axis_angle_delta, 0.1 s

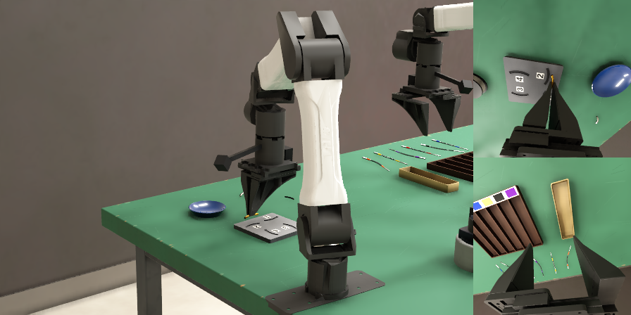R 397 -294 121, 0 0 -100, 1 100 0, 75. L 363 244 36, 2 0 -100, 99 11 2, 4. Camera -833 1048 550, 81 -52 -27, -54 -84 1

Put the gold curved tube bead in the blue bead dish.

right position: 0.0 0.0 0.0
left position: 3.3 0.3 2.1; rotation: -0.26 -0.96 0.10 2.3; gripper: 0.2
